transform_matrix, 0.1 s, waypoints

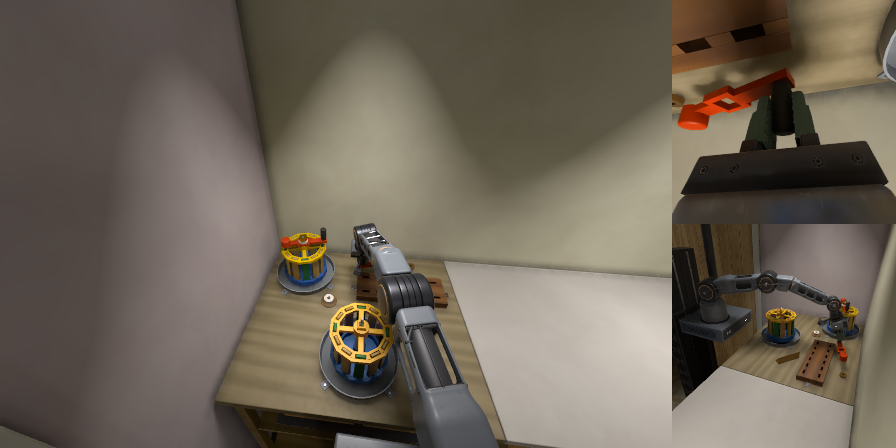R 747 158 87, 38 0 -93, -1 100 0, 21. Base. Camera 27 177 769, 80 10 -59, 12 -99 0
matrix: -0.927 -0.005 0.376 0.747 -0.006 1.000 0.000 0.158 -0.376 -0.002 -0.927 0.087; gripper: 0.021
base: 0.000 0.000 0.000

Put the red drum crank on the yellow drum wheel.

matrix: -0.926 -0.006 0.377 0.745 -0.007 1.000 -0.001 0.157 -0.377 -0.004 -0.926 0.089; gripper: 0.000
